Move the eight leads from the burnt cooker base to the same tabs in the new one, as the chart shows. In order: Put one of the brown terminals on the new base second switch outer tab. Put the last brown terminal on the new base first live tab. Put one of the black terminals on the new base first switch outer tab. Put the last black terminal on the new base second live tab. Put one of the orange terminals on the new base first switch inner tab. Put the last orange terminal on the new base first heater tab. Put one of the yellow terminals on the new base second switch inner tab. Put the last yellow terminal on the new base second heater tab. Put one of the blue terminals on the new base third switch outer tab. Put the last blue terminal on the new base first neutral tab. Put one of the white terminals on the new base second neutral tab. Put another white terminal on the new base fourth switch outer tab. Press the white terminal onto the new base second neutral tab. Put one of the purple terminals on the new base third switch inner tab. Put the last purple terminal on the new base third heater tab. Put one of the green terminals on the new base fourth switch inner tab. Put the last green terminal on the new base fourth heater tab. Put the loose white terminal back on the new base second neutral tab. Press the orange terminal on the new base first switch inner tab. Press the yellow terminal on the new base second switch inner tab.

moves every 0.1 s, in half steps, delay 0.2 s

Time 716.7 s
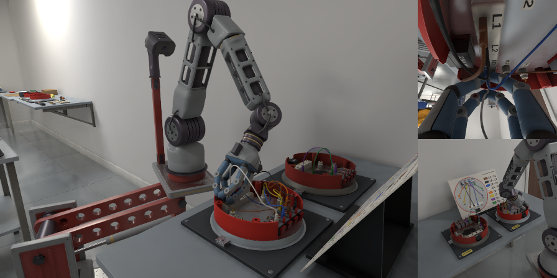C516 R506586415450573454567499426000t518494645i518509646m482505647r482495647e499466488

R500504502
R498502502
hold
hold
Rt500508495i500481490
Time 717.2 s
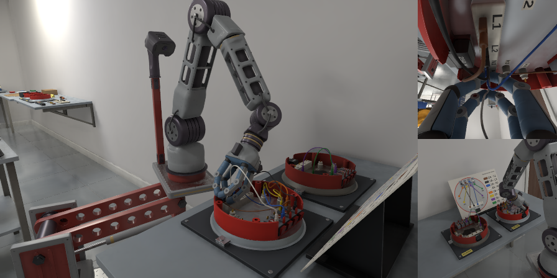C516 R506586415450573454567499426000t518494645i518509646m482505647r482495647e498466488

Rt500490499i500506499
Rt500492497
Rt500492497i500506499
Rt500495500i500508500
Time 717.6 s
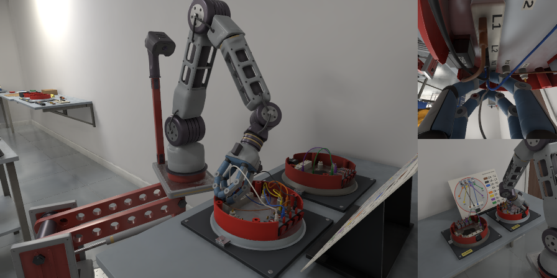C516 R506586415450573454567499426008t518488644i518512645m482505647r482495647e499466488

R500500500t500500502i500509501
Rt500502503i500508503
Rt500504503i500502502
Rt500501502i500496502
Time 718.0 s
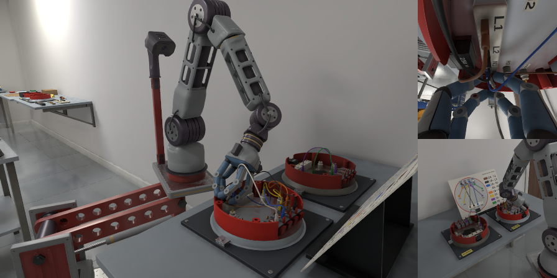C516 R506586415450573454567499426018t518486644i518520646m482505647r482495647e499466488

Rt500499501i500495500
Ri500495499
hold
Rt500499501
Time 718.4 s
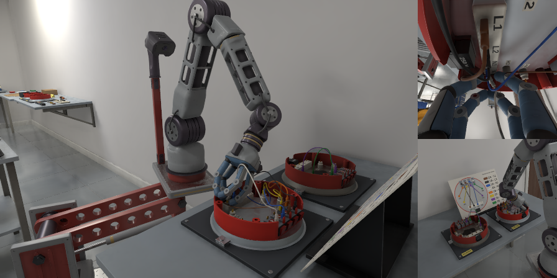C516 R506586415450573454567499426016t518487646i518519648m482505647r482495647e498466488

R502496500i500495498
R504488497502500498500i500492497
Ri500491496
Ri500499499
R500500500i500503501
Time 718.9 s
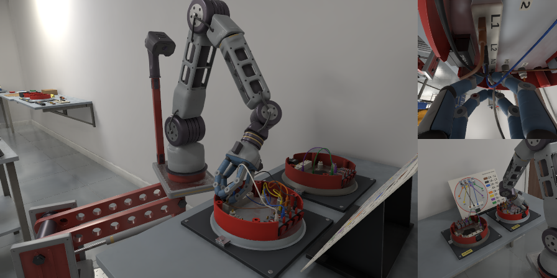C516 R506585415451574454567499426010t518486647i518512645m482505647r482495647e497466489

Ri500505502
hold
Ri500502501
hold
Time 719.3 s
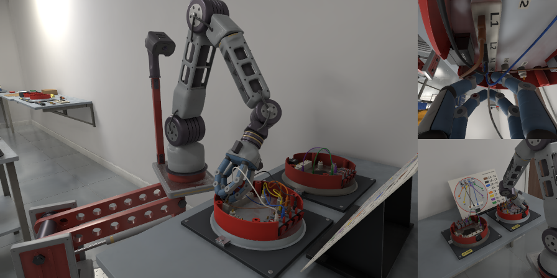C516 R506585415450574454567499426013t518486647i518515646m482505647r482495647e497466489

hold
hold
Rt500506500i500493500
hold
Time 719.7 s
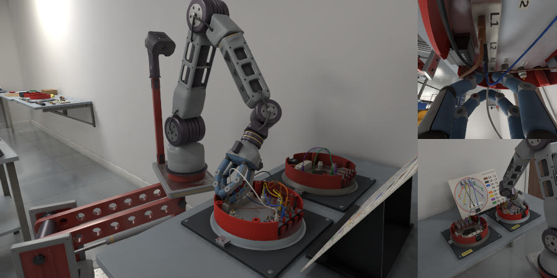C516 R506585415450574454567499426014t518486647i518516646m482505647r482495647e497466489

Ri500493500
Rt501504499i500495500
Rt501506498i500493499
Rt501508498i500492499
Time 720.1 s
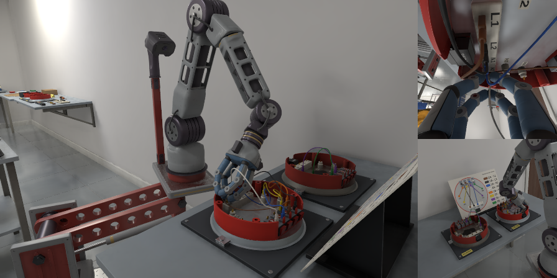C516 R506585415450574454567499426005t518490647i518511647m482505647r482495647e497466489

Rt501509497i500490498
Rt501510496i500489496
Rt500510495
Rt500511494i500492496
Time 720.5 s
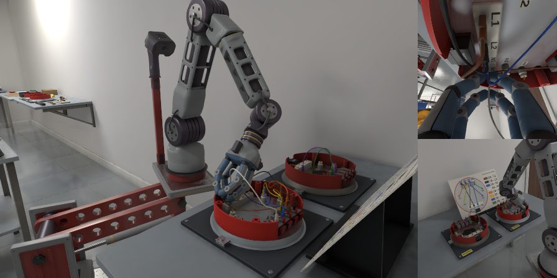C516 R506585415450574454567499426002t519491648i518509648m482505647r482495647e497466489

hold
hold
Rt500501500i500495498m500476486r500524486
Rt500514493i500474487m500478488r500522488
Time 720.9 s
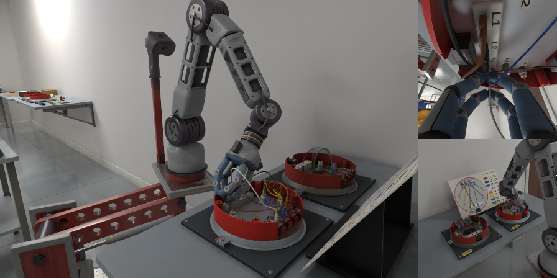C516 R506585415450574454567499426002t519492646i518510648m482505647r482495647e497466489

Rt500528482i500457469m500460470r500539471
Rt500538471i500449452m500451452r500549453
Ri500451454
Rt501532476i500455457m500451453
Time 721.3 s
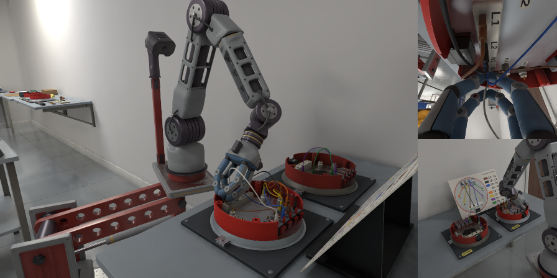C516 R506584415450574454567499426000t518496644i518503645m482504647r482495647e497465489

Rt501530478r500548454
hold
hold
hold
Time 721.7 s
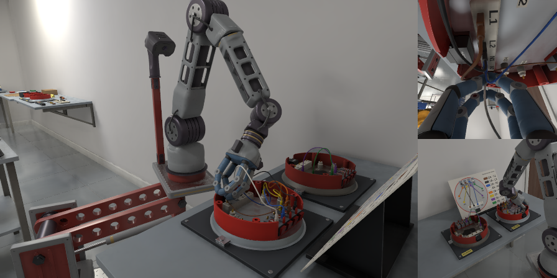C516 R506584415451574454567499426000t517498643i518504646m482504647r482495646e497465489

hold
Ri500453455
hold
hold
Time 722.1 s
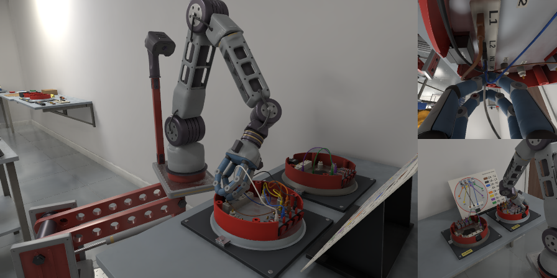C516 R506584415451574454567499426000t517498643i518505646m482504647r482495646e497465489

Rt502502498i500476483
Rt502486504i500511500
hold
Rt501486504
Ri500509502
